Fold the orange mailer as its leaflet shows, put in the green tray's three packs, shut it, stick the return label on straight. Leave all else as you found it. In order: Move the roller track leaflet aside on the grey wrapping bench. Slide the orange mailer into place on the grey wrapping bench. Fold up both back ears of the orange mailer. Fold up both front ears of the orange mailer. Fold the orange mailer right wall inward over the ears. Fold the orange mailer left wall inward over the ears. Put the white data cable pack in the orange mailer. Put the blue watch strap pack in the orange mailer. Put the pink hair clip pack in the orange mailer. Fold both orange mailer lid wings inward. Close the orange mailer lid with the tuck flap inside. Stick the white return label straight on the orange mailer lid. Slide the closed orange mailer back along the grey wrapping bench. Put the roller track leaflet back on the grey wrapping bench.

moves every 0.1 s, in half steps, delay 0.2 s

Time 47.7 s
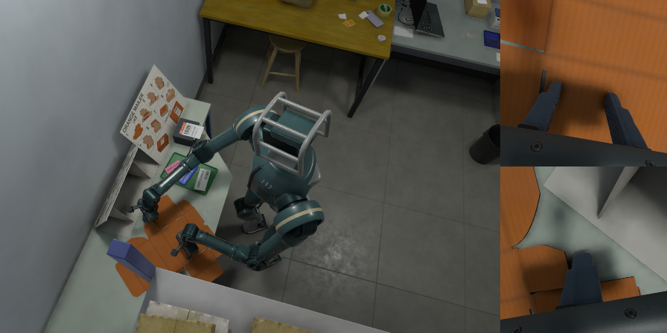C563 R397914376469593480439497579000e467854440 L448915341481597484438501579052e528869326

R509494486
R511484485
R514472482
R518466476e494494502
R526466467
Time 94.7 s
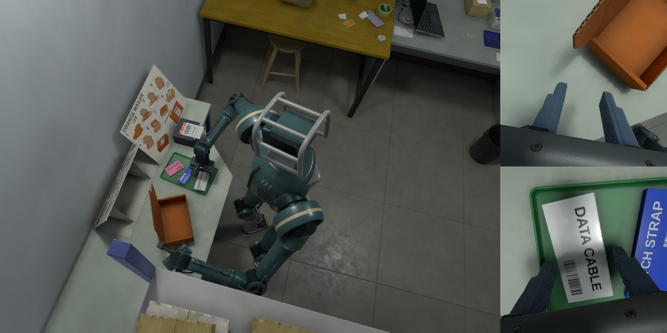C563 R462913435496598480402500520068e506851508 L441881330473592528571500570040e525854299

R500500500500500500496
hold
hold
R500500500500500500496
hold
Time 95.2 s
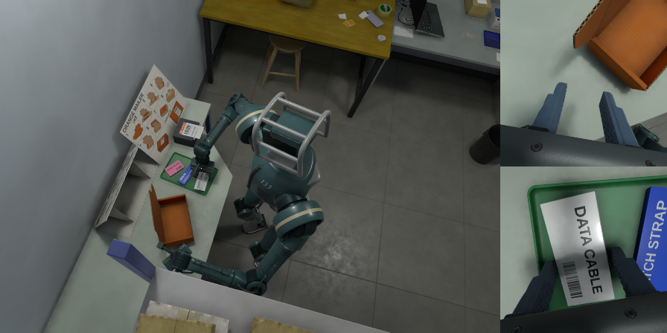C563 R463914435496598480402500520064e506851508 L441881330473592528571500570040e525854299

R500500500500500500496
hold
R500500500500500500496
hold
hold
R500500500500500500506
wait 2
R500456500
R497414497500498500500
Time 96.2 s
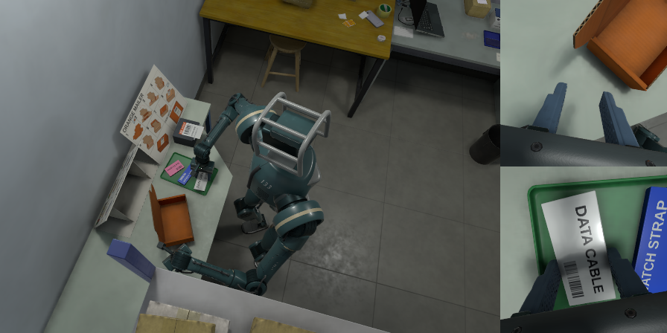C563 R463914435496598480402500520055e506851508 L441881330473592528571500570040e525854299

R480412482500486500500
R458434465500472500500
R440462450499460498500
R431486439499456498500
R430498424498458501500
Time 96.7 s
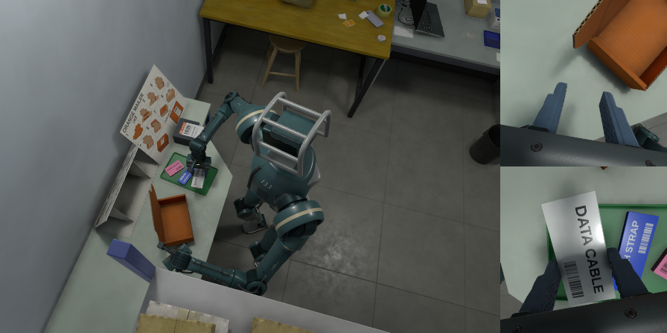C563 R456896429498598480400500506055e493850503 L441881330473592528571500570040e525854299

R436500411498462501500
R450500399498478501500
R465500387501492502500
R472500384
R476502387
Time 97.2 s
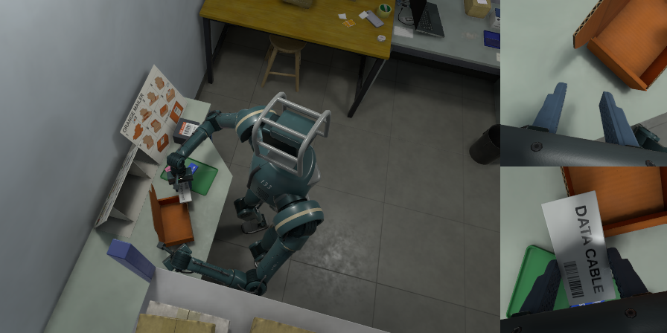C563 R441896409506598480403501476055e477856483 L441881330473592528571500570040e525854299

R478520404498502501500
R483542427
R489568459
R493582488
R496568501
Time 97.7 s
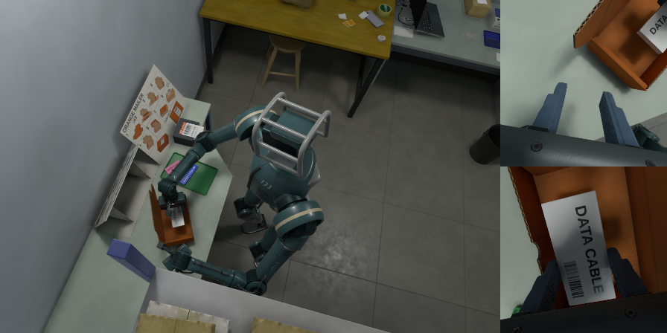C563 R435900381505598481403500475055e470858456 L441881330473592528571500570040e525854299

R499540503
R501520502
R501506502500500500513
hold
hold
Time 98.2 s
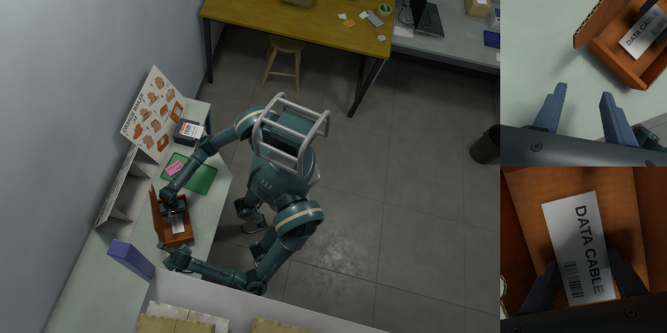C563 R434914380505598480403499475055e472861454 L441881330473592528571500570040e525854299

hold
hold
hold
R500446500
R501396508500500500496
R494406545
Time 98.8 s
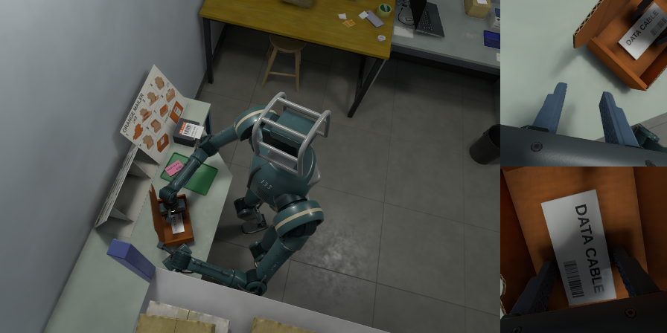C563 R434913380505598480403500475068e472861454 L441881330473592528571500570040e525854299

R489448588500500500496e503490569
R485476617
R488492625499506498500
R506504620500528500500
R524514613502552499500
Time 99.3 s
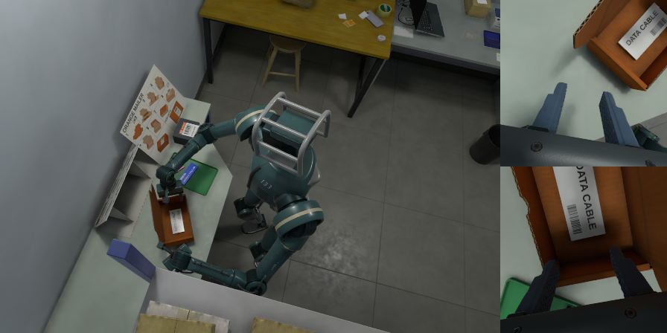C563 R431896403504598480403500477061e472856474 L441881330473592528571500570040e525853299

R536520604502566499500
R538522599502570499497
R539524596502572499500
R536522587502566499500e578484564
R523512553500542500500
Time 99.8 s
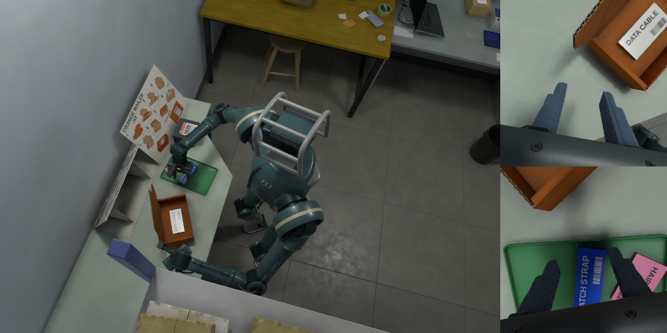C563 R440901432493598481406500535058e492854500 L441881330473592528571500570040e525853299

R507504519
hold
hold
hold
hold
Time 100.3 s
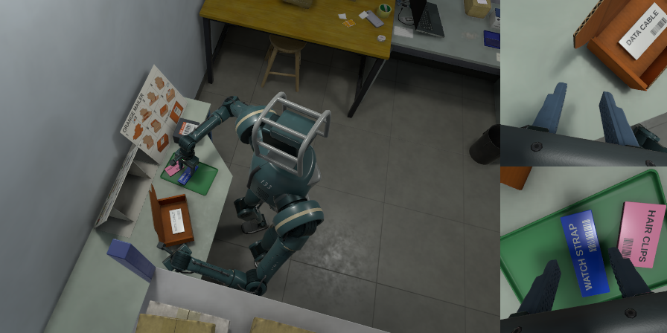C563 R443902439489598482414500552058e499852505 L441881330473592528571500570040e525853299

R499530498
R499558496500498500500
R499556496
R499538498500498500500
R500520500
hold
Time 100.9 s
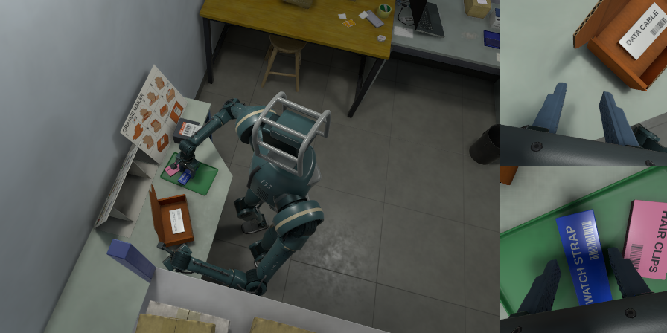C563 R442911438489598482414500551058e500855503 L441881330473592528571500570040e525853299

hold
R500498500500500500496
hold
R500500500500500500496
hold
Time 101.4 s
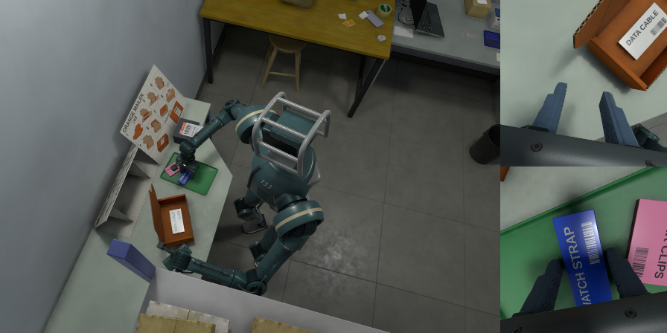C563 R442914438490598482414500550054e500855502 L441881330473592528571500570040e525853299

R500500500500500500496
hold
R500500500500500500496
hold
R500500500500500500496
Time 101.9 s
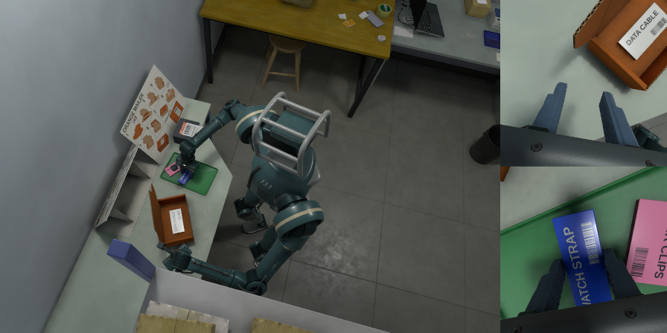C563 R442914438490598482414500550043e500855502 L441881330473592528571500570040e525853299

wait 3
R500456500
R499414496500498500500
R495410482500482500500
R490434468500466500500
R485466456500456500500
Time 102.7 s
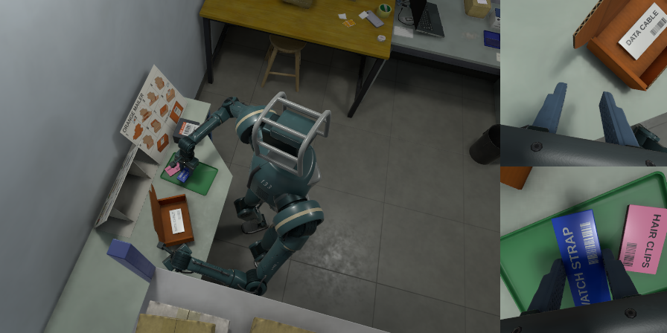C563 R442900436490598481411500546043e496852504 L441881330473592528571500570040e525853299

R485488450500452500500
R484498448500450500500
R484500448498448501500
R484500442497448499500
R485500429500452500500
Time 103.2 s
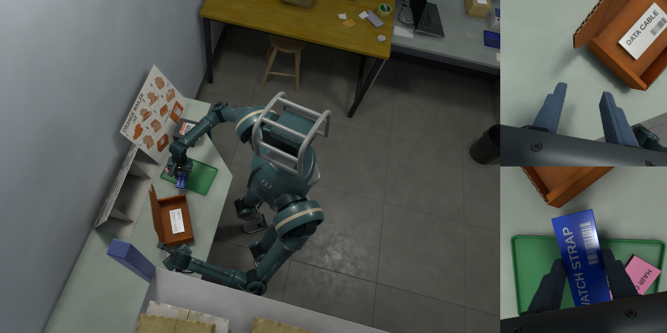C563 R438895425498598480400500507043e486853496 L441881330473592528571500570040e525853299

R489500406500466500500
R495500386500482500500
R498500379
R498500379498498501500
R500508384e484510397
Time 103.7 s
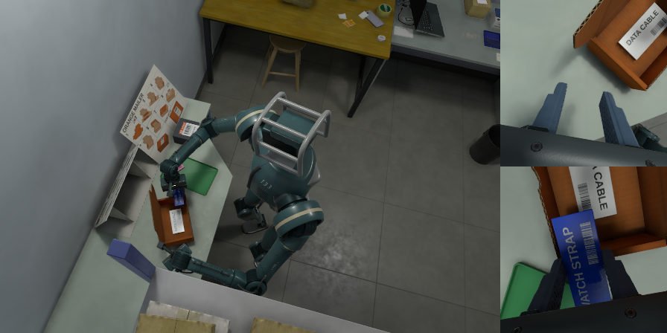C563 R436896400506598480403500475043e473856476 L441881330473592528571500570040e525853299

R500520395
R496550435
R493576477
R496568501
R500542504
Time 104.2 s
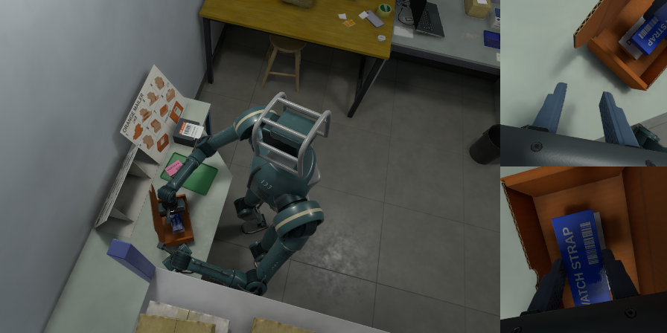C563 R435903375505598480403500474043e470858451 L441881330473592528571500570040e525853299

R501518502
R500506500502500499513
hold
hold
R501500502
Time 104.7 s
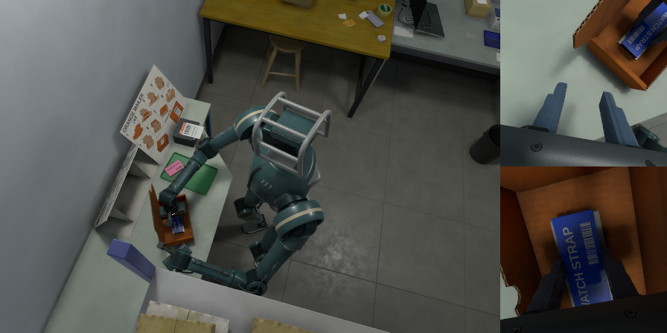C563 R435911375505598480403500474047e472860450 L441881330473592528571500570040e525853299

hold
hold
hold
R500444504500500500513
R498398518
R491420561
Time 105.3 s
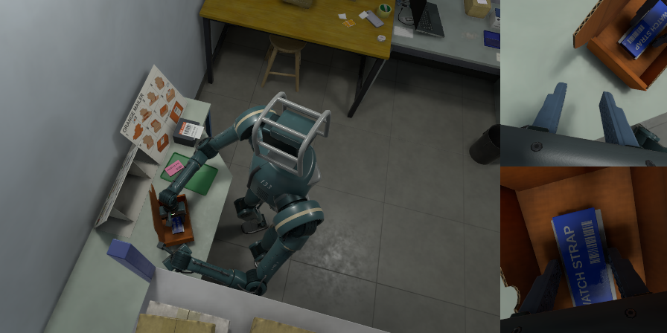C563 R435911375505598480403500475056e472860450 L441881330473592528571500570040e525853299

R483468607500500500500
R479490630
R480496632500506500500
R483502622500528500500
R484510613500552500500
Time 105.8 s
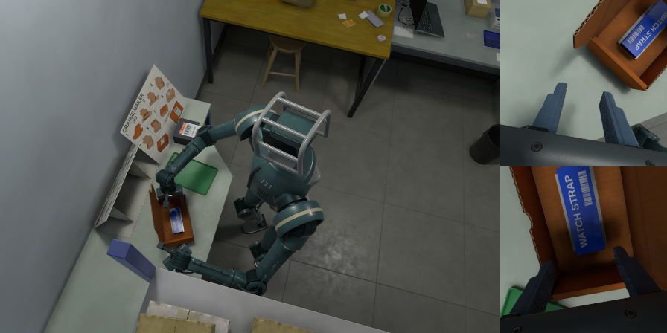C563 R432896395505598480403500475069e470856468 L441881330473592528571500570040e525853299

R485516605502566499500
R485516596502572499500
R485516594502574499500
R485518596500574500500
R485518596500574500500e547498540
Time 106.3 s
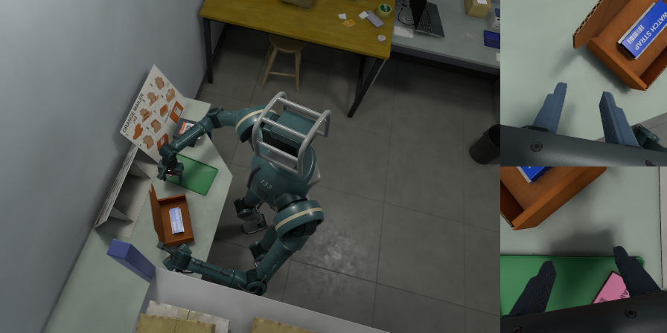C563 R427898425495598480402500522069e482854490 L441881330473592528571500570040e525853299

R486516587502568499500
R492510552502542499500
R496502519
R501500502501502502500
hold
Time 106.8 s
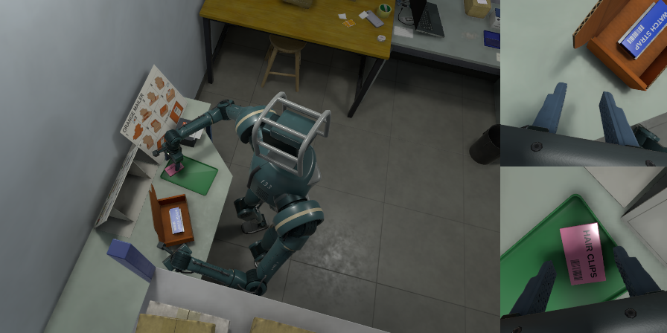C563 R424902448485598486432501573069e492853500 L441881330473592528571500570040e525853299

hold
R517530504502504499500
R529556508502506499500
R524556506499504498500
R508538503
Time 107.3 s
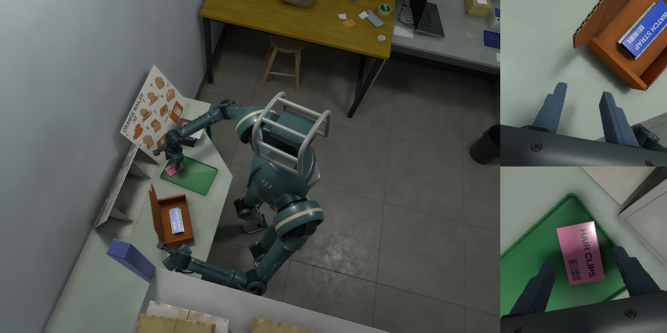C563 R425905448484598487434499575069e494854501 L441881330473592528571500570040e525853299

R500520500500500500500
hold
hold
R500498500500500500496
hold
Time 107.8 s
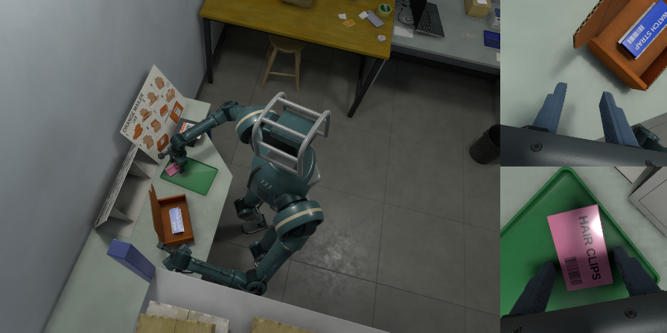C563 R428914449484598487435500576069e497856500 L441881330473592528571500570040e525853299

R500500500500500500496
hold
R500500500500500500496
hold
R500500500500500500496
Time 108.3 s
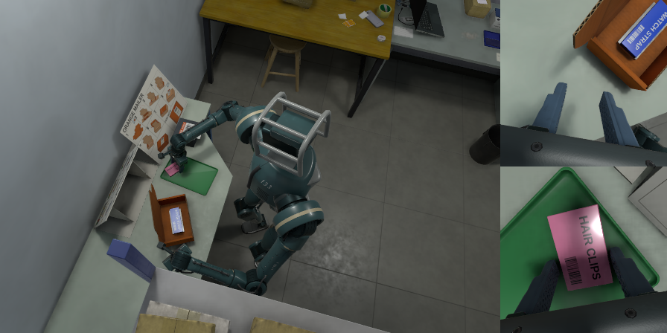C563 R428914449484598487435500576062e497856500 L441881330473592528571500570040e525853299

hold
R500500500500500500496
hold
R500500500500500500496
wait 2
R500454500
R500412496500498500500
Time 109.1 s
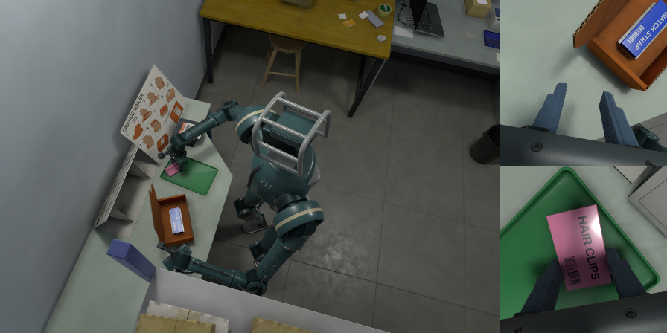C563 R428914449484598487435500576052e497856500 L441881330473592528571500570040e525853299

R501412480500482500500
R503436464500466500500
R504464454500456500500
R503488447499450498500
R504500443497450499500
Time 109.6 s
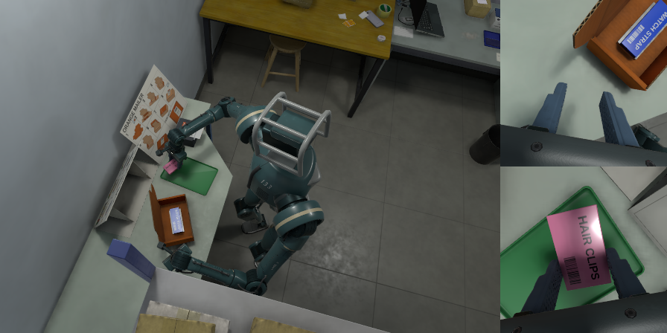C563 R428897445486598485426500567052e492851503 L441881330473592528571500570040e525853299

R504500445498450501500
R505500447498448501500
R506500444500450500500
R506500444500450500500
R506500442498450501500
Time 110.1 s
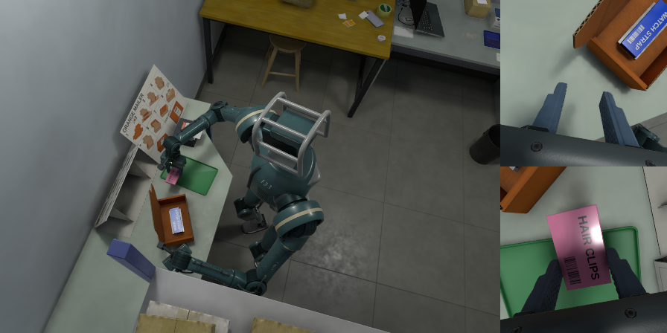C563 R430895429496598480402500521052e482852493 L441881330473592528571500570040e525853299

R506500427498450501500
R508500409500456500500
R508500394500474500500
R510500382500490500500
R513500377
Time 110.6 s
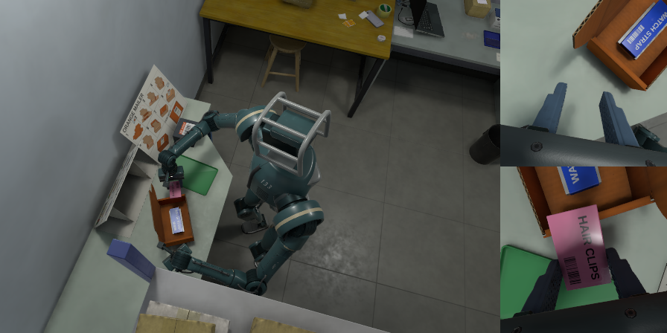C563 R432896412504598480402500480052e474854482 L441881330473592528571500570040e525853299

R509506385
R503536419498500501500
R499564458
R499562485
R499538498
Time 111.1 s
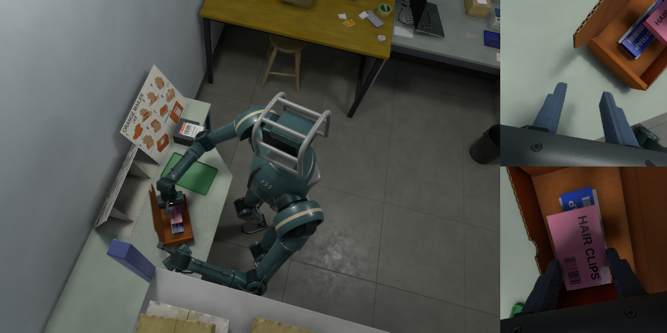C563 R434899382505598480403500475052e469857457 L441881330473592528571500570040e525853299

R498516501
R500506500500500500513
R501504502
hold
hold
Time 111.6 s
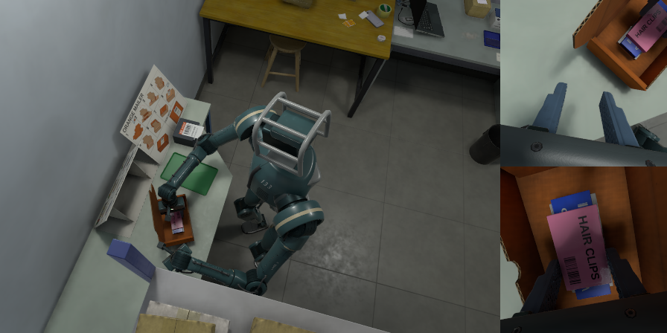C563 R434908380505598480403500475062e471859455 L441881330473592528571500570040e525853299

R500498500
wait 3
L500498500
R500490500e503494497 L500490500e500488496
R500474500e503478497 L500474500e501472497
R500462500e501462497 L500460500e502460499
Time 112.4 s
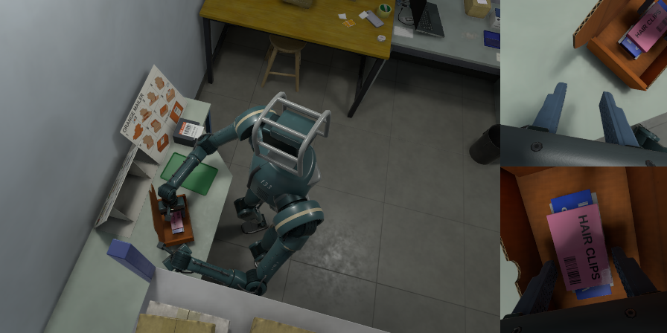C563 R434908380505598480403500475065e471859455 L441880330473592528571500570040e525853299

R500460500e501458497 L500460500e502458499
R500470500e502466499 L500470500e502468499
R500484500e500482500 L500484500
L500496500
hold
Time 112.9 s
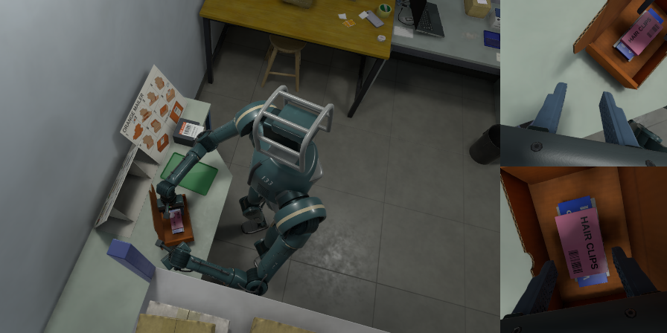C563 R434899380505598480403500475065e471850455 L441871330473592528571500570040e525844299

hold
hold
R496488545500500500475 L491496504497504503500
R490478592 L483494506492508507500
R487482616 L481492512490510508500
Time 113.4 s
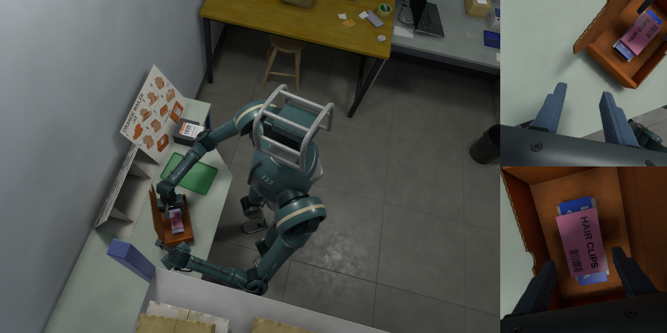C563 R434898381505598480403500475065e471850455 L441871330473592528571500570040e525844299

R484488615498504501500 L481492512492508507500
R471478597494520500500 L479492508492508507500
R457460577487538499500 L479494508492508507500
R450448560480550499500 L480494510492508507500
R447444551477554502500 L480492510492508507500
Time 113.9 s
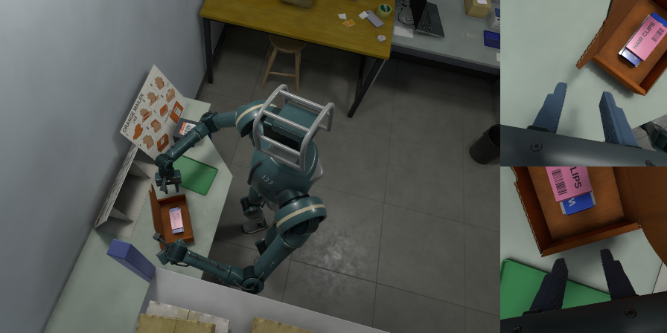C563 R428892409502597476401499485040e475847478 L435869333468592523577511564040e521842300

R442442527470534512500 L482492509491508505500
R437442503462510523500 L482494509491510505500
R442446482462488534500 L480492510492510507500
R451456474467476536500 L482494509492508507500
R473474480479482523500 L489496504
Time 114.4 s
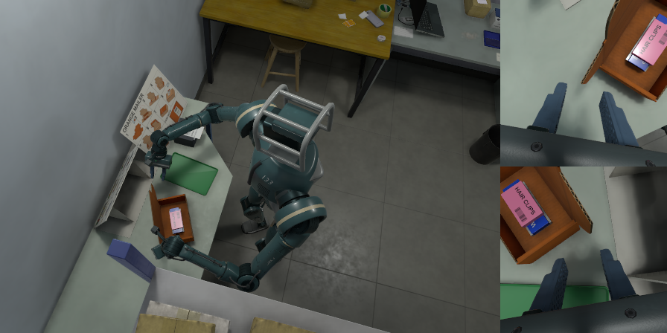C563 R412877417483585450402490515040e479844489 L430867335464592519581520556040e517840302

R491492493493494509500
hold
hold
L500500500
hold
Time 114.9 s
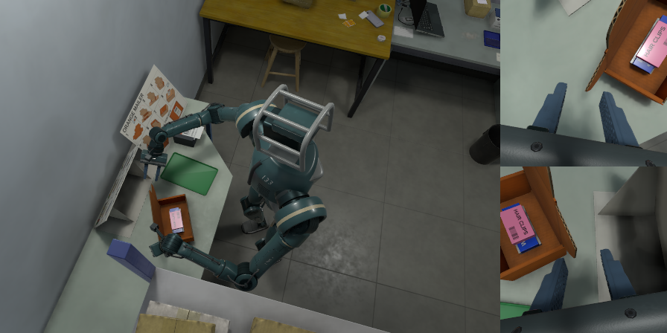C563 R407872413478575438403477507040e480845489 L428867336463591517582523553040e515839303

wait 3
R502524482 L497534508
R503548464 L491568516
R505558457 L486582520500502500500
R505552462 L488574518
R502530478e493500494 L494544511
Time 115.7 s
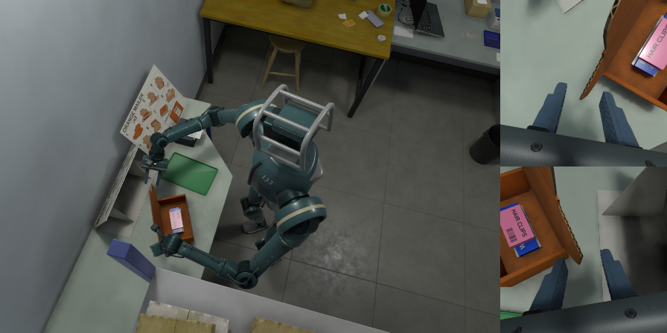C563 R408879408478575438403477507040e481847486 L426876338463591518582523553040e516841305

R501510491e483474522 L500516504
Re478460532
Re477460530
Re478460526
Re477460524
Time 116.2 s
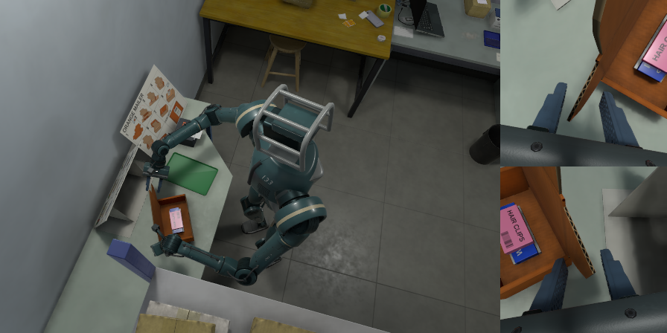C563 R408884404478575438403477507040e478845486 L425884340463591518582523552040e516844309

R498498501e477460519
R503498501500500500460e483466517 L503500501500500500460
R511500502e496478517 L511500502
R520502503 L521504505
R524504506 L524504506
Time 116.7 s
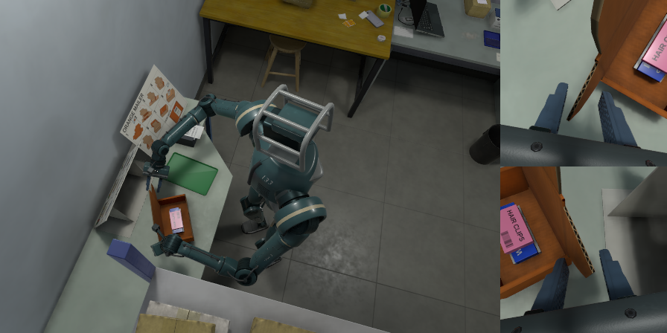C563 R409884405478575438403477507029e472834493 L426884341463591518582523552029e517844308

R524504506 L523506508
R523504504 L521506509
R520506503498508501500 L522506507501494502500
R520506501494526500500 L519506510507474506500
R519506499489542500500 L514504514510458509500
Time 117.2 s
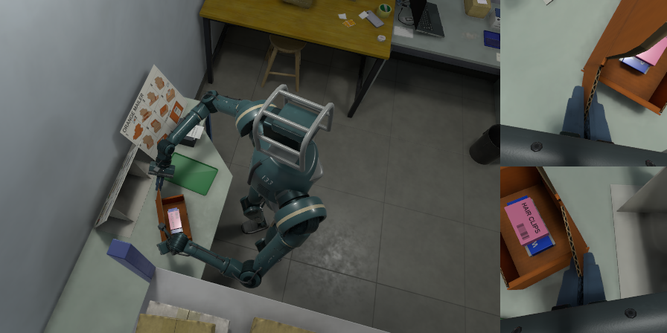C563 R415885406477575438403477507002e475833497 L432885342463591518582523553002e521846307

R518508495487550501500 L512504515513452510500
R517510494487550501500 L512506515513450512500
R516510492485550501500e563568480 L511504517513450512500
R516510492485550501500 L507504519513452512500
R516510492485550501500 L505504519516452513500
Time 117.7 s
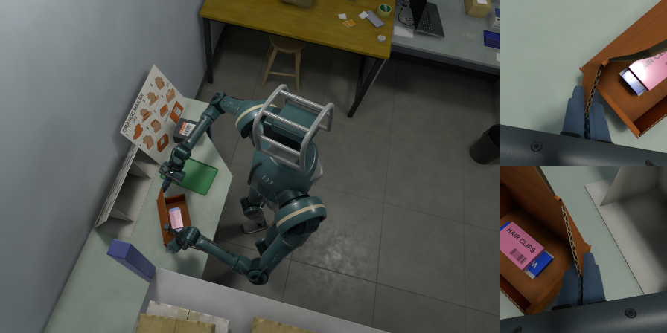C563 R421887405450566444417479551002e488843499 L436887345451587507548521585002e530855312

R515510490485548499500 L505504519516452513500
R513512489485548499500 L503504520516452513500
R512512487485548499500 L501502519516454513500
R512512487484548498500 L499502520516454513500
R512512487482548498500 L499500520518452512500
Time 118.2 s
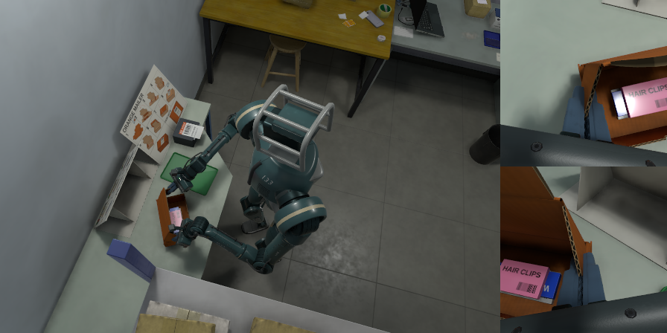C563 R424887402427557463449490586002e510862482 L438888350442581493504511599002e536863325

R511512485482548498500 L497500520518452514500
R510514487485542501500 L498502518515460516500
R509518495491522510500 L502506510505480519500
R507522502496504519500 L504510505497498525500
R508524505500498523500 L508512503493504526500
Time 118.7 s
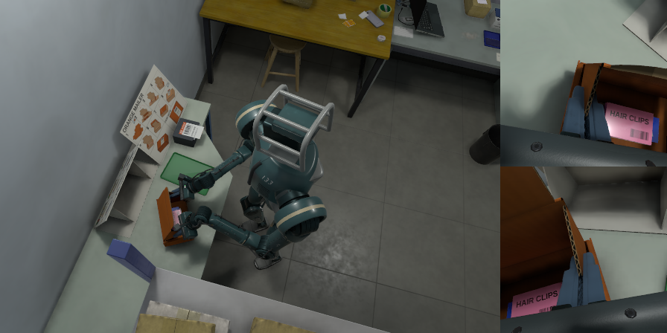C563 R426888399415550483483505599002e525869461 L438890354439577481467497594002e538866337

R508524505500498523500 L508512503491504527500
R507524506500498523500e531496492 L507512502490504525500
R506520504501498519500e520496497 L507512502493504522500
R505516502502500510500e509498496 L505508502497504514500
hold
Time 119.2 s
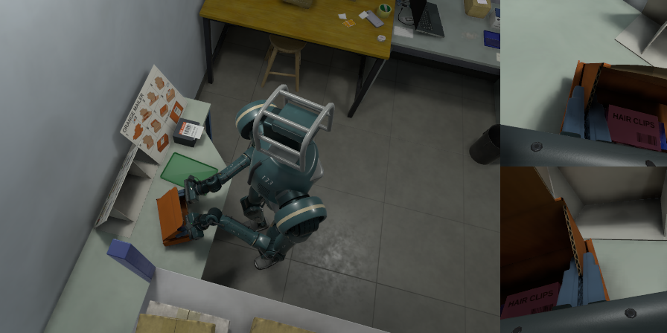C563 R428892399406528479479505598002e535868461 L440893354423559477470498595002e549868336

hold
L501496502501500502516
hold
hold
L500502500
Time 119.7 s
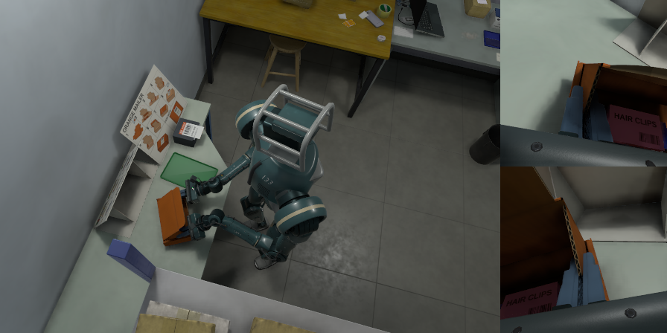C563 R429893400406525478479504598002e537868460 L441894354420556477471497596014e552869335

hold
R500508500501500497500 L523484504
L556460513502498499512
L578440513515490499500e547504493
L579428506533478496524e532500483
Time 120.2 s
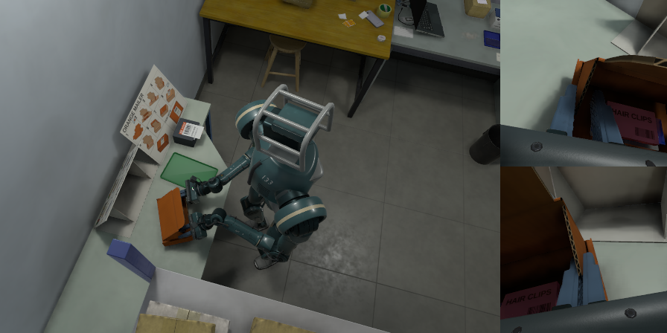C563 R429893399406525478479504598002e537868460 L446889356420556478471496596022e557869335

L566422505548468496500e507498484
L547420505552462497500e484500502
L520420514554458496500e450500526
L494422524554454494500e416494539
L473426530552452495500e394484541
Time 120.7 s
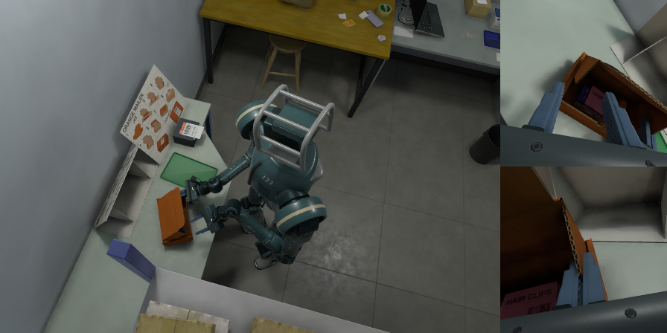C563 R429893399406525478479504598002e536868460 L461871358426565480448465578046e559869333

L462434530550452496500e390476538
L447454529548452496503e397468533
L430478529546452497500e409462525
L416498526544452496500e419460518
L411510524542452497507e432462530
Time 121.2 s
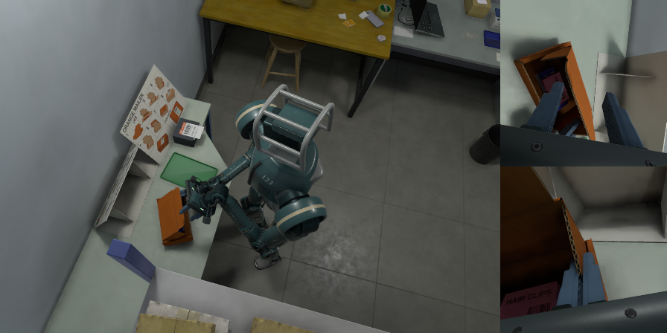C563 R429893399406525478479504598002e537868460 L451854366437576483423442525049e533864343

L437522520533462496500e461474528
L477532518521478494500e487490509
L507536512512488493500e505504496
L524538508505496492500e513510489
L526542507503500486500e510506481
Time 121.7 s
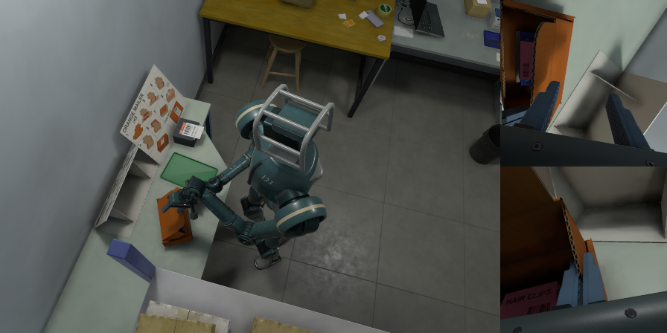C563 R429893399406525478479504598002e537868460 L437860372448584486419446480056e519857349

L519548504504500483500e503504486
L507554502505500479500e501502497
L497556499505500479500
L486552497505502479500
L479550495505502479500
